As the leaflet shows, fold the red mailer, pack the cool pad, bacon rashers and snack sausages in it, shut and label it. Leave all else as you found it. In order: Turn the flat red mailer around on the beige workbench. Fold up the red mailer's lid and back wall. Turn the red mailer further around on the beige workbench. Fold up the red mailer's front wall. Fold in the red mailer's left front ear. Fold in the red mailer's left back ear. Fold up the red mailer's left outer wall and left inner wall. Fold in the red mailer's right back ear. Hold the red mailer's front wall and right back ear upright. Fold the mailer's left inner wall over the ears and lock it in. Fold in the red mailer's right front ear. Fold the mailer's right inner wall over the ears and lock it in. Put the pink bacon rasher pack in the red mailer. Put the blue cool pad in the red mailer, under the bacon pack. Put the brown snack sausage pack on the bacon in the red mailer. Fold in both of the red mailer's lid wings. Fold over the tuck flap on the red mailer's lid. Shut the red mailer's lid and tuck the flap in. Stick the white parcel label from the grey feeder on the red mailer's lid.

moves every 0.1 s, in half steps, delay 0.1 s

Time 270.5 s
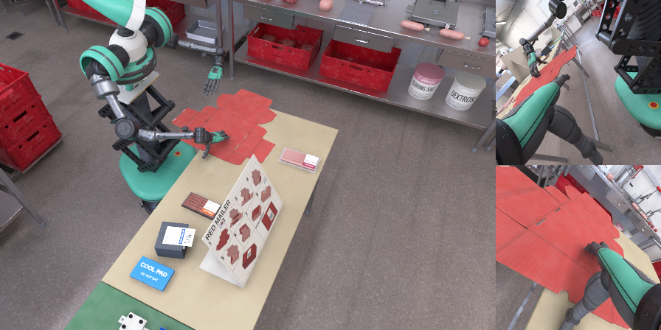C550 R459832553502600503550497586096t515463605i521630607m504632606r487631604l469624585e366784536 L448838680494598480531521593096t522531614i526357597m505347602r482355597l462377585e385791737

Rm500498502
Rt500501501
Rm500497504
Rt500501502
Rt500502502m499496504 L502506499500498500500
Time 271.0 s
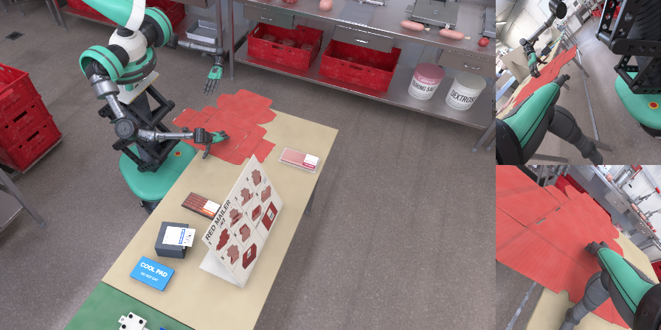C550 R459832553503600503550496586096t515463605i521630607m505632606r487631604l469624585e366784536 L448838680494598480531521593096t522531614i526357597m505347602r482355597l462377585e385791737

R497526502 L501540497496494500500
R498528501t500502502m499495504 L500578496492488503500
R498530501 L506594487490486504500
R498532501t500502503 L517588475492488503500
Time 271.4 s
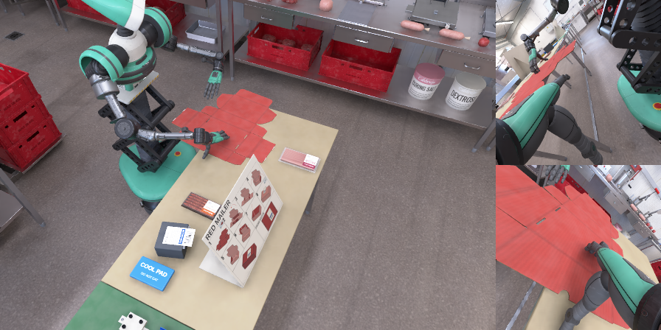C550 R459832553503600503550496586096t515463605i521630607m505632607r487631604l469624585e366784537 L448851679494597475524526594096t522531614i526357597m505347602r482355597l462377585e383795733

Rm499494505 L541562456496492500500
R496534500t500503503 L562536440
L572518431
Rt499503504m498494506 L570510435
